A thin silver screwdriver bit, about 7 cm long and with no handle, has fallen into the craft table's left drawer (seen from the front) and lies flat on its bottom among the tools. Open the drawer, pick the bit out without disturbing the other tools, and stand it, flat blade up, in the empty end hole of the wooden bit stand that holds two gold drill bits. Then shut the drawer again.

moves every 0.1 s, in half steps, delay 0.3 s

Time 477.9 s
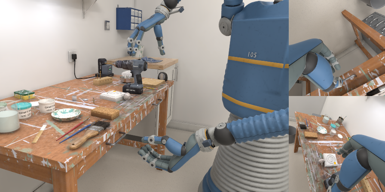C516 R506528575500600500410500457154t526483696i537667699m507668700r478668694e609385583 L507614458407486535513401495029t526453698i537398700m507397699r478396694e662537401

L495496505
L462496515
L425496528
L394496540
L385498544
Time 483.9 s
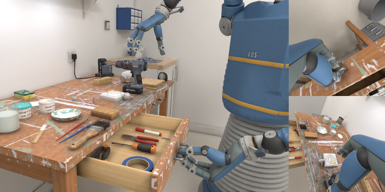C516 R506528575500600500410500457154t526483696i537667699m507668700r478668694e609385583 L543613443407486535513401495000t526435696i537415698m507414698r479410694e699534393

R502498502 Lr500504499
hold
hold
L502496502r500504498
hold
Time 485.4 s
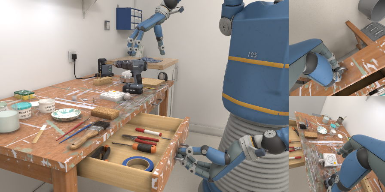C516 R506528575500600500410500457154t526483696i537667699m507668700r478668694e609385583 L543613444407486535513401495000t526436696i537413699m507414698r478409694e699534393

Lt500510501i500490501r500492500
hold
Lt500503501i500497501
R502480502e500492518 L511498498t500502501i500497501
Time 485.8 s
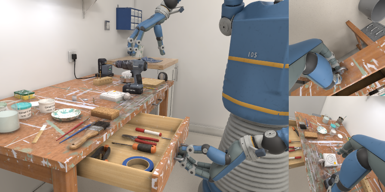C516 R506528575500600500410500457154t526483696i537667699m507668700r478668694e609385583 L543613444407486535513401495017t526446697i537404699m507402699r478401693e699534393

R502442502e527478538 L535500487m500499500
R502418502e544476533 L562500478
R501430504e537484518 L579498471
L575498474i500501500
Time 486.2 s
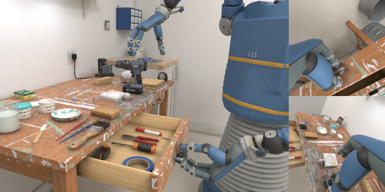C516 R506526575500600500410500457154t526483696i537667699m507668700r478668694e610383586 L544613443407486535513401495026t526451698i537399700m507400699r477398693e700534393

R500486502 L549498481
hold
hold
R501498504
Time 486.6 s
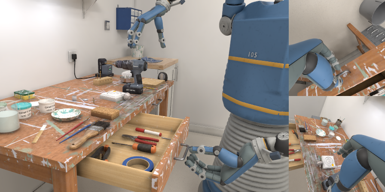C516 R507517575500600500409500457154t526483696i537667698m507668700r478668694e616381589 L555614439407487535512401495026t526451698i537399700m507399699r477398693e711532393

hold
L502496502
hold
hold
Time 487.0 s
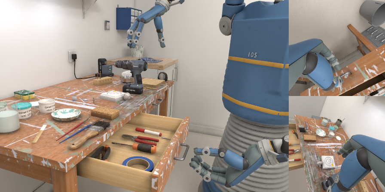C516 R506517575500600500410500457154t526483696i537667698m507668700r478668694e616381589 L556614438407486535513401495026t526451698i537400700m507399699r477398693e712533393

R501498504 L501498504
R503496507 L501498506
hold
hold
hold
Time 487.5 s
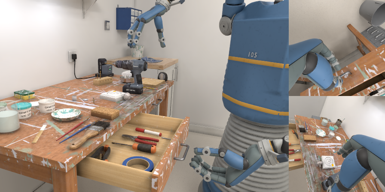C516 R506517575500600500410500457154t526483696i537667698m507668700r478668694e616381589 L556614438407486535513401495026t526451698i537400700m507399699r477398693e712533394

hold
Lt501501500i500498500
Lt500512502i499484503m501509494r501504498
Lt499534504i495461504m502528469r502525481
Lt500551501i493451500m503529444r504540448
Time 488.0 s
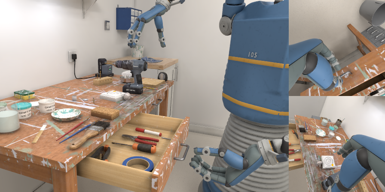C516 R506517575500600500410500457154t526483696i537667698m507668700r478668694e616381589 L556614439407486535513401495026t526451698i537400700m507399699r477398693e712533394

Lt501550496i492457495m502518441r503530430
Lt501533494i494472493m502503461r502510445
Li497486496m501501481r500497468
Lm500501491r500498487
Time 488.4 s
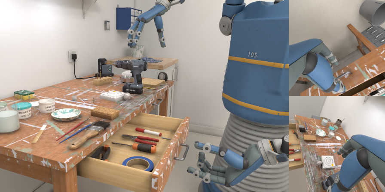C516 R506517575500600500410500457154t526483696i537667698m507668700r478668694e616381589 L556614439407486535513401495076t526494702i531353703m509430652r481435654e712533394

Lm500500494r500499494
Lt500501500m500499496r500500498
hold
hold
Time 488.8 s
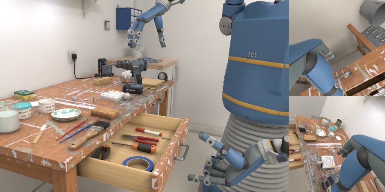C516 R506517575500600500410500457154t526483696i537667698m507668700r478668694e616381589 L556614439407486535513401495109t526517696i527333697m511431622r482436608e712533394

Ri498500500m500492500r500499500
Ri495500500m500455493r500472501
Ri492500499m502416461r501425483
Ri492500499m503421434r503403437
Rm502455433r503435421
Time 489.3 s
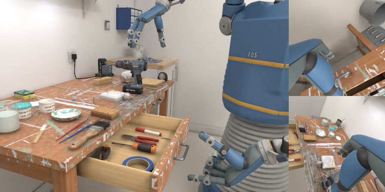C516 R506517575500600500410500457154t526483696i536667698m507662700r478667694e616381589 L556614439407486535513401495110t526518696i527333697m511430620r482436607e712533394

Rr503476441
Rr501499474
Rm500499496r501499490
Rt500503501i500495501r500500495 L500494502t500497501i500503501
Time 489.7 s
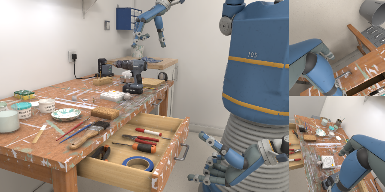C516 R506517575500600500409500458109t526482696i527663699m510572628r481565623e616381589 L556614439407486535513401495110t526518696i527333697m511430620r482436607e712533394

Rt500511502i500487501 L499484504503496495500t500489502i499511502
Rt500511501 L499472506506490489500
Rt500512501i500494499 L499462506509486484500t500489501i500511501
Rt499511500i499492499 L499458506510484480500t500490500i500512500e454422464
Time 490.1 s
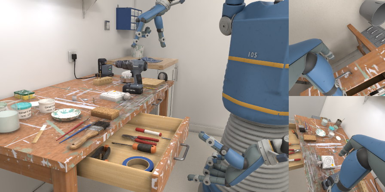C516 R506517575500600500410500457100t527487698i527655701m510570620r482565607e616381589 L556614439407487535512401494103t526513698i527338699m511430620r482436607e712532393

Rt499512500i499489500 L497456505513484478500t500490500i500512500e453422468
Rt500510500i500489500 L497452505513484476500t500491500i500511500e455422470
Rt500510500i500489500 L496448507513482474500t500491500i500512500e456424475
Rt500510500i500489500 L496444509516482473500t500491500i500512500e457430479
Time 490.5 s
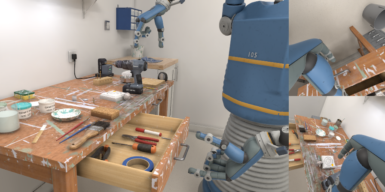C516 R506517575500600500410500457081t526501698i526645700m510570620r482565607e616381589 L555609439404493527505401491083t526500699i526353700m511430620r482436607e707522388

Rt500510500i500489500 L496438511517478469500t500491500i500511500e461436482
Rt500509500i500488500 L493428513519474465500t500491500i500512497e456438485
Rt500509500i500488500 L491418514522472460500t500491500i501512491e447436487
Rt500510500i500488500 L486410518527468457500t500491499i503512484
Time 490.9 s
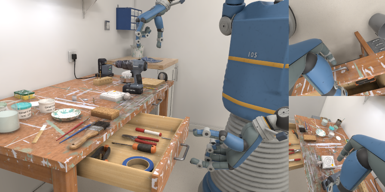C516 R506517575500600500410500457060t526514698i526630700m510570620r482565607e616381589 L555602439402505517493402483064t526489698i526368700m511430620r482436607e702511385

Rt500510500i501487500 L483408521528466453500t500491497i504511483
Rt500510500i501487500 L480412529528464453500t501491492i503510489
Rt500511500i501487500 L476420536528462451500t502490485i502510495
Rt500512500i500494500 L472432545528462451500t502490481
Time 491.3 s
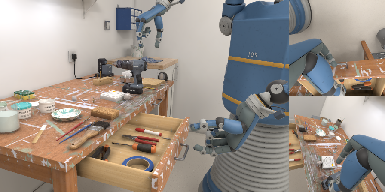C516 R506517575500600500410500457041t526526698i527616700m510570620r482565607e616381589 L554591439403525502475408468043t527477698i529385686m511430620r482436607e694501383

Rt500513500i500493500 L467444554528462451500t501488486i500506500
Rt500513500i500496500 L462460568528462451500t500490493i500505500e357476530
Rt501504499i502492499m500500499r500500499 L457474581528460453500t500492498i500505500e347488542
Rt500501500i501499500m500501500e489504496 L453492592528460451500t500495500e345500552
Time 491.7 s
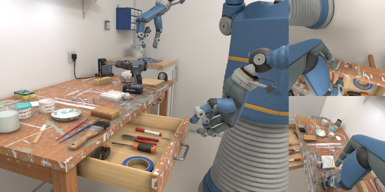C516 R506517575500600500410500457018t526542698i528602700m510570620r482565607e617381589 L550581444417554489459426446022t529461678i531397678m511430619r482436607e677493384

Rt500503499i501497499 L449502600526460452500t500495500e345510562
Rt501512497i501492497m500500496r500500497 L449510602526460452500e351516570
R502498502t500503500i499502500m500499500r500500501 L448514604528462453500t501500500
Rt500502500i499499500m500499499r500500499 L449516602528462453500t501500500
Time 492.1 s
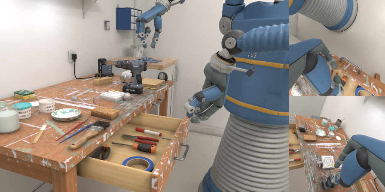C516 R506517575500600500410500457010t527548698i530597700m510570619r482565606e617381589 L545580456438577483455449427011t529453676i532402679m511430619r482436607e654491391

Rt500504499i500496499m500500496r500501496 L447516599528462455500t501497499i501504498m500500497r500500497
Rt499498501i499503501m500500501r500500501 L447516599528462455500t500496500i500500499m500499500r500500499
Rt499497501i499506501 L448520598528462455500t500497499i501502499m500500499r500500499
Rm500501504 L448520596528462455500t499499500i499498501m500500502r500500502
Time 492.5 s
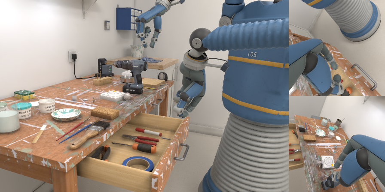C516 R506517575500600500409500457003t527553697i529595699m510570618r482565605e617380589 L539584470463592486460470413010t530452676i532402679m511430619r482436607e633494403

Rm500500501 L454520587524464460500
Rt500499500 L469514561516474473500r500500501
L485506534
hold
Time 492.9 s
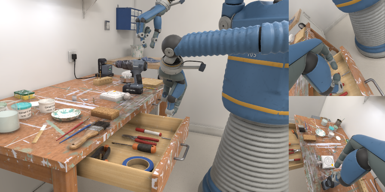C516 R506517575500600500409500457007t526551698i529598700m510570620r482565606e617380589 L532587486492600496474494404006t530448675i532402678m511430619r482436606e617501419

hold
hold
hold
hold
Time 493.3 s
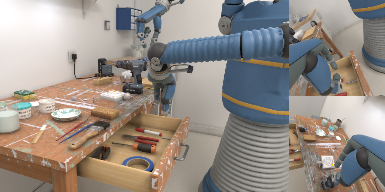C516 R506517576500600500410500457007t526551698i529598700m511570620r482565607e617380590 L529589493502600500483501402006t529448676i532402678m511430619r482436607e613503423

hold
R502496498 L503498496
L503498495
hold
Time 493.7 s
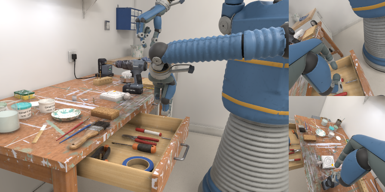C516 R506517576500600500410500457007t526551698i529598700m511570620r482565607e617380590 L529589492501600500483500402006t529448676i532402678m511430619r482436607e614503423

hold
L502496500
hold
hold
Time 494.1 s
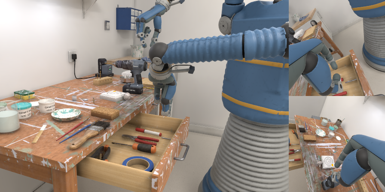C516 R506517575500600500410500457007t526551698i529598700m511570620r482565607e617380589 L529589492500600500483500402006t529448676i532402678m511430619r482436607e614503422

L504532503
L504568503
L505598503500502500500e492564529
R502498498 L505608505
L505602503
L505594503
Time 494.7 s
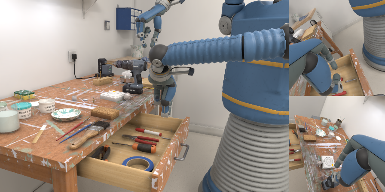C516 R506517575500600500410500457007t526551698i529598700m511570620r482565607e617380589 L529595492501600500483501402006t529448676i532402678m511430619r482436607e613507424

R504496501 L504576501
L504560501
L502538500
L502518500
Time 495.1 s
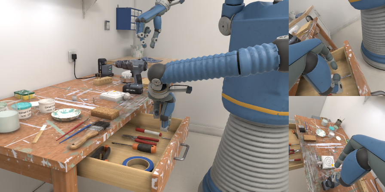C516 R506517575500600500410500457007t526551698i529598700m511570620r482565607e617381589 L530611492501600501482501402006t529448676i532402678m511430619r482436607e613516428

hold
hold
hold
L502500500
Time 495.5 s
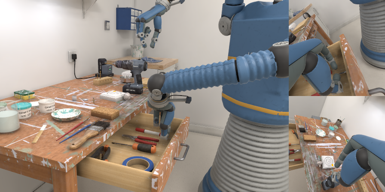C516 R506517575500600500410500457007t526551698i529598700m511570620r482565607e617381589 L530618492501600501482501402006t529448676i532402678m511430619r482436607e613518429

L502502500
L502506502
L502508500
L502508500
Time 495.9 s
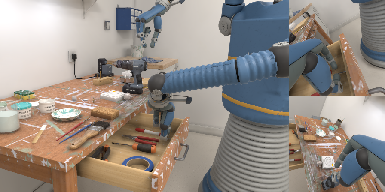C516 R506517575500600500410500457007t526551698i529598700m511570620r482565607e617381589 L530618492500600500482500402006t529448676i532402678m511430619r482436607e613518429

L502508500
L502506500
L502506500
L502506500
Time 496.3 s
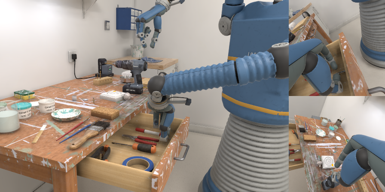C516 R506517575500600500410500457007t526551698i529598700m511570620r482565607e617381589 L529620493501600500482501402006t529448676i532402678m511430619r482436607e612519430

L504506501
L502496500
L502496498
hold
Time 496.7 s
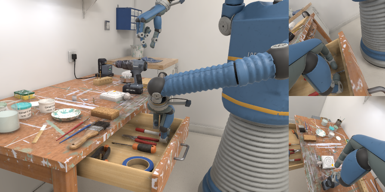C516 R506517575500600500410500457007t526551698i529598700m511570620r482565607e617381589 L529621493501600501482501402006t529448676i532402678m511430619r482436607e612520431

Li500499501
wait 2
Lt500498501i500501501
Lt500495500i500505500
hold
Lt500496500i500505500
Li500505500
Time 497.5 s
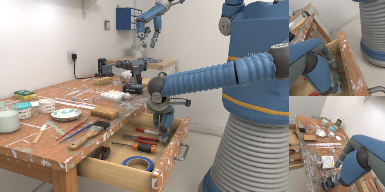C516 R506517575500600500410500457007t526551698i529598700m511570620r482565607e617381589 L529621493501600501482501402005t529447676i532402679m511430619r482436607e612520431

Lt500498500
Lt500497500i500505500
Lt500496500i500505500
Lt500496500
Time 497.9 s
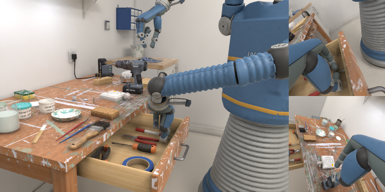C516 R506517575500600500410500457007t526551698i529598700m511570620r482565607e617381589 L529621493501600500482501402000t529442676i533409678m511430619r482436607e612520431

Lt500496500i500504500
Lt500496500i500502500
Lt500500499i500501500
Lt501498498i501503498m500500496r500499496
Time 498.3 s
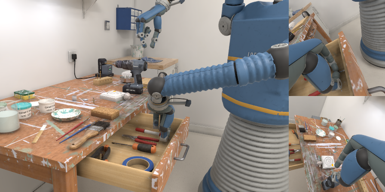C516 R506517575500600500410500457007t526551698i529598700m511570620r482565607e617381589 L529621493501600500482500402000t529438676i533413678m511430619r482436607e612520431

Lm500501495r500500495
Lt501497499m500501495r500500495
Lm500500495r500500495
Lm500500495r500500495
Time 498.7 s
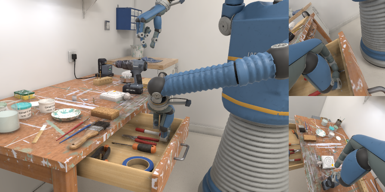C516 R506517575500600500410500457007t526551698i529598700m511570620r482565607e617381589 L529621493501600500482500402000t530438676i534414678m511430616r482435603e612520431

Lm500500495r500499496
R505498487497498505500 L504494501m500500495r500499496
R506498469489494512500 L504488501
R510498453486490518500e480490547 L504480501m500499497r500499497
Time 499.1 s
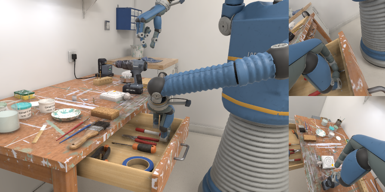C516 R506517575500600500410500457007t526551698i529598700m511570620r482565607e617381589 L529621493500600500482500402000t530438676i534414678m511431610r482435597e612520431

R512498439482488521500e490506490 L504460501
R513498425481486525500e497524426 L502432498m500498498r500498498
R512498409478484528500e494532411 L503406496
R511498396475484532500e477530430 L499378496
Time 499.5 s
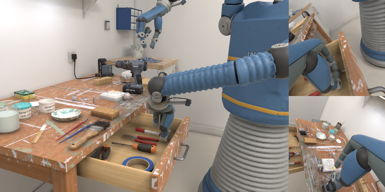C516 R506517570494600495411493455007t526551698i529598700m511570620r482565607e617379594 L529619493500600500482500402000t530438676i534414678m511430606r481434594e613518430

R510500392473482533500e459524459 L499366496500498498500
R510502390470482535500e438520483 L494374491504488491500
R512504388470480535500e414520499 L490392488507478483500
R516508389470480535500e396526508 L487414483511466476500
